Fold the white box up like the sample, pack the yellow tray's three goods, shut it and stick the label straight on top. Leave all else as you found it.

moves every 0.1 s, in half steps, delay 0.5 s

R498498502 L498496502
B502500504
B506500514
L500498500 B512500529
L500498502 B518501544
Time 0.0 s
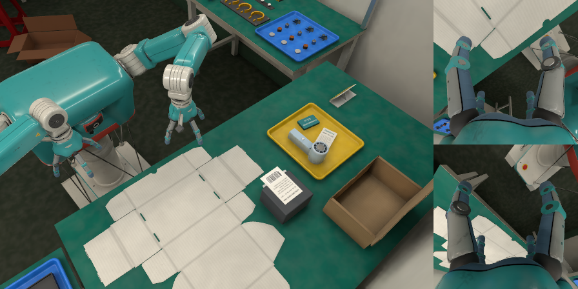C554 R394703382499600499572501569126t500427623i572500623m500572623r428500623e345662332 L478695409500600501428500430126t500573623i573500623m500427623r427500623e487654479

R504498499 L502500502 B522503553
B526505560
B530507559
L502498500 B532510554
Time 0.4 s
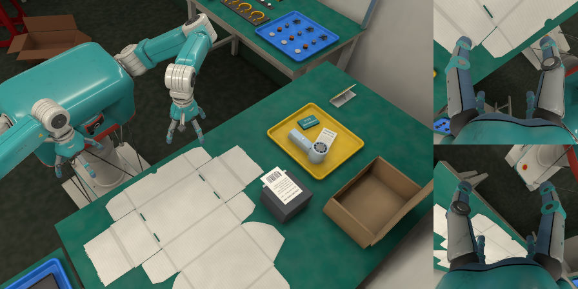C554 R398703382500600499569501572126t500427623i572500623m500572623r428500623e352662329 L481694412500600501431500427126t500573623i573500623m500427623r427500623e488654482

B532512551
B531514548
B529517541
B526519533
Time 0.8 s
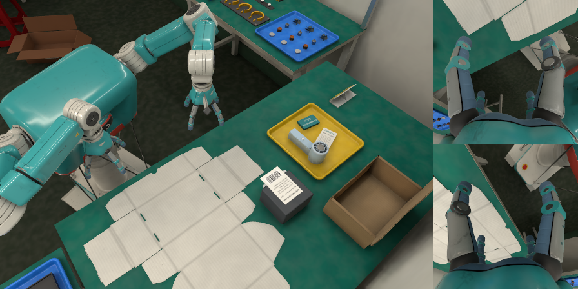C554 R422703384500600499552501585126t500427623i572500623m500572623r428500623e388662322 L496695431499600501448500414126t500573623i573500623m500427623r427500623e488654500

B523521523
B518522511
B512523497
R494496501 B507525482
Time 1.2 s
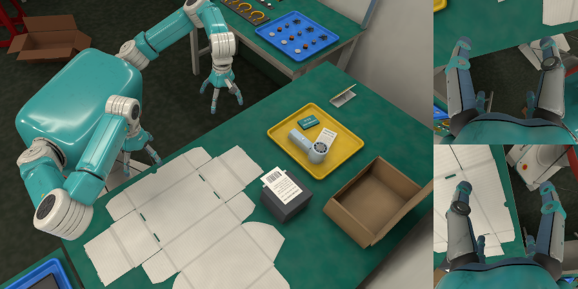C554 R446703388500600499533501594126t500427623i572500623m500572623r428500623e425662321 L509695450499600500467500405126t500573623i573500623m500427623r427500623e486654517

R494496499 L495494497 B506525473
B509524467
B513523453
B517522431
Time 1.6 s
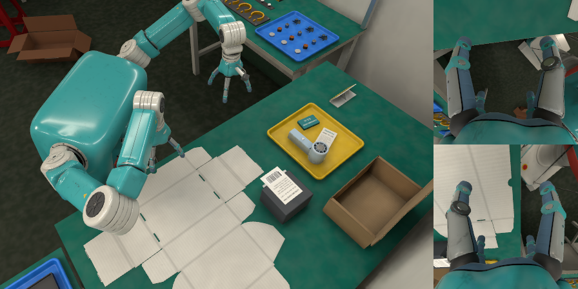C554 R459703392499600499524501597126t500427623i572500623m500572623r428500623e444662323 L515695459499600500477500403126t500573623i573500623m500427623r427500623e485654523

R497498496 L497498496 B520520416
L499498496 B523517407
R500498498 B524514400
L500498498 B526511398
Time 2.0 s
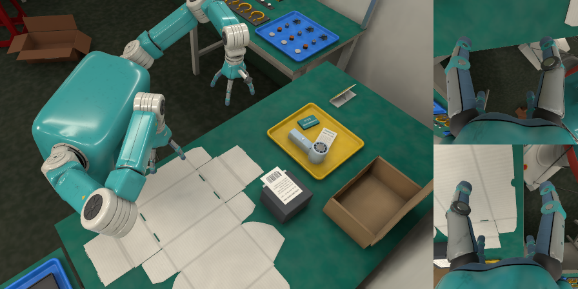C554 R459703389500600499528501596126t500427623i572500623m500572623r428500623e442662320 L518695453499600500472500404126t500573623i573500623m500427623r427500623e492654518

B527508399
B526505401
B525502408
B523499426
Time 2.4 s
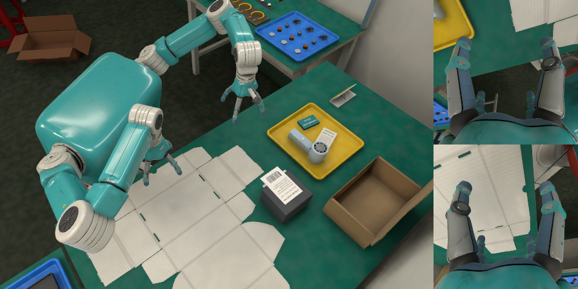C554 R456703375499600499546501589126t500427623i572500623m500572623r428500623e426662311 L527695427499600501455500411126t500573623i573500623m500427623r427500623e513654496

B520496443
B516494460
B511492480
R501496504 L499496506 B505490497
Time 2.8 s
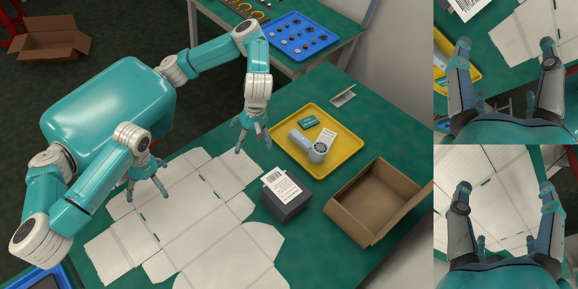C554 R448703359499600499566501575126t500427623i572500623m500572623r428500623e404662305 L529695393499600501435500424126t500573623i573500623m500427623r427500623e533654463

L499494508 B495489502
R499496504 B482490498
B468492481
R494496501 L494496501 B457494468
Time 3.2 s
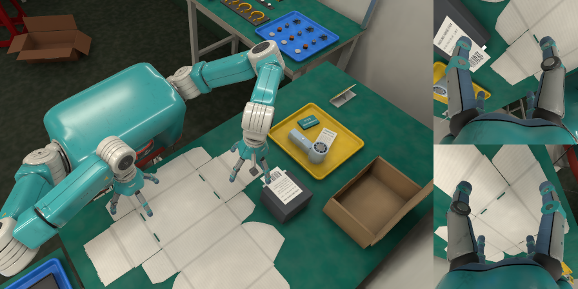C554 R443703351499600500576501566126t500427623i572500623m500572623r428500623e392662303 L528695373499600501425500434126t500573623i573500623m500427623r427500623e541654442

B448496464
B441497461
L498498500 B437497462
B437497464
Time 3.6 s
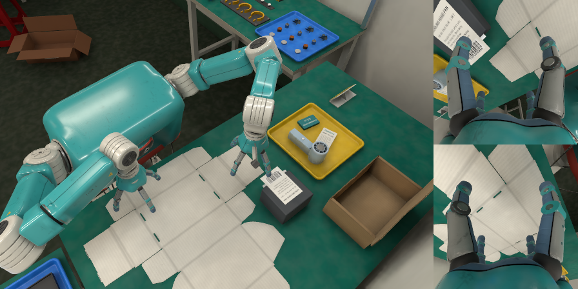C554 R442703357499600500573501569126t500427623i572500623m500572623r428500623e392662308 L525695383499600501428500431126t500573623i573500623m500427623r427500623e536654453

B440498464
B445498465
L498496500 B453498469
B463497472
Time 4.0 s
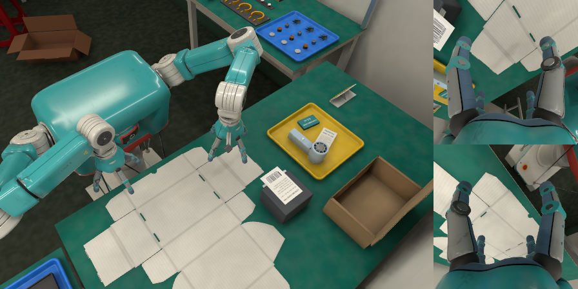C554 R422703374499600500576501566126t500427623i572500623m500572623r428500623e371662326 L507695397500600501425500434126t500573623i573500623m500427623r427500623e520654466

B476497474
B489497476
hold
R504500499 L502500500
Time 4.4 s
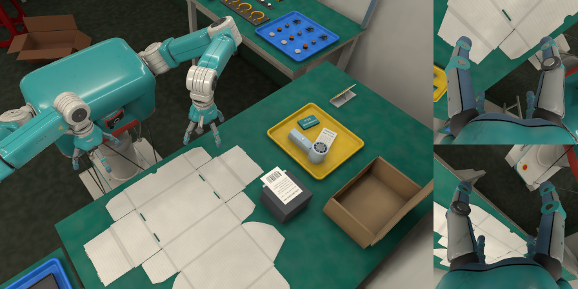C554 R404703391499600499578501563126t500427623i572500623m500572623r428500623e351662345 L490695411500600501423500437126t500573623i573500623m500427623r427500623e506654479

L501496506
hold
hold
hold
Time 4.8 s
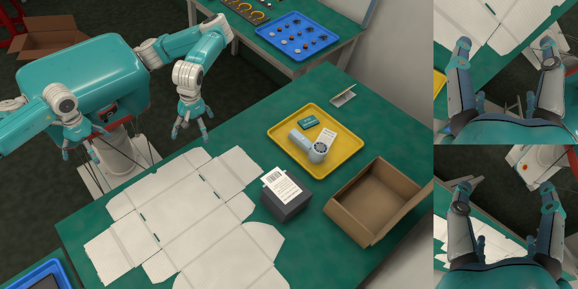C554 R397703395499600500580501559126t500427623i572500623m500572623r428500623e342662352 L484695411500600501420500440126t500573623i573500623m500427623r427500623e502654479

hold
hold
R498492502 L498492502 B500500500
R498480502e508502497 L498480502e507506495
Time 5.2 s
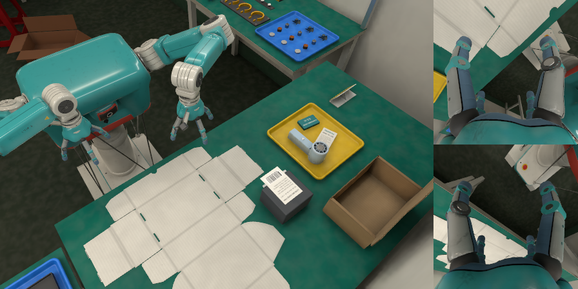C554 R397703395499600500581501559126t500427623i572500623m500572623r428500623e342662352 L484695411500600501420500440126t500573623i573500623m500427623r427500623e502654478

R498464502e512498496 L496462503e511502490
R498452502498500498500e510484500 L498450502e507488491
R496444503e507474503 L496442503e501480492
R498440502e507470505 L498440502e499476492
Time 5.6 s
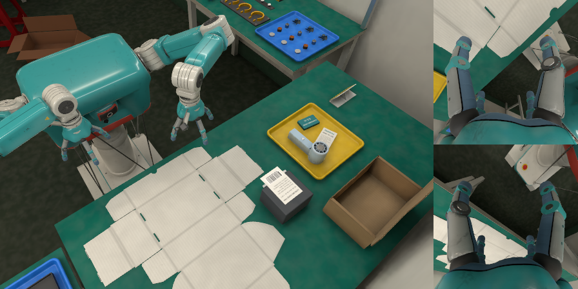C554 R397703395499600500581501559126t500427623i572500623m500572623r428500623e342662352 L484694411500600501420500440126t500573623i573500623m500427623r427500623e502654478

R500448502e505470505 L500448502e497474494
R500456502e501470504 L500456502e497472496
R498458500e501470504 L498458500e497472496
R500456500e501472504 L500458500e497474494
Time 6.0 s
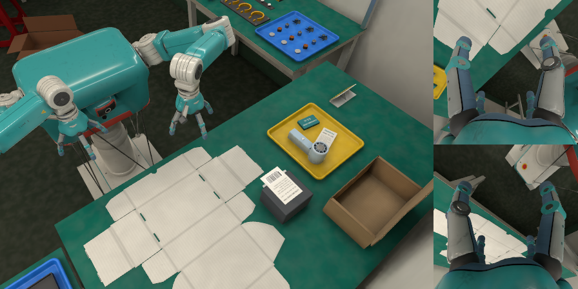C554 R397693395500600498581501559126t500427623i572500623m500572623r428500623e344659352 L483684411500600501420500440126t500573623i573500623m500427623r427500623e503652476

R500462500502500502500e502478502 L500464500e499480494
R500478500e504488499 L500480500e501490494
Re504500499 Le503504495
L500500500
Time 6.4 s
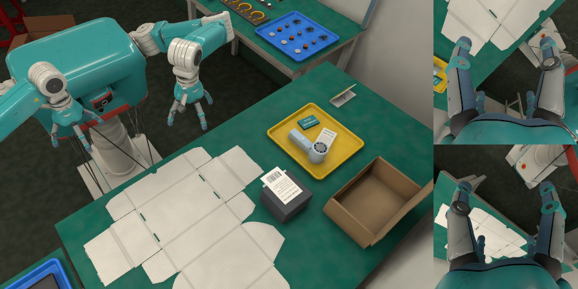C554 R397683395500600499581501559126t500427623i572500623m500572623r428500623e344652353 L483674411500600501420500440126t500573623i573500623m500427623r427500623e503645475

hold
hold
hold
hold
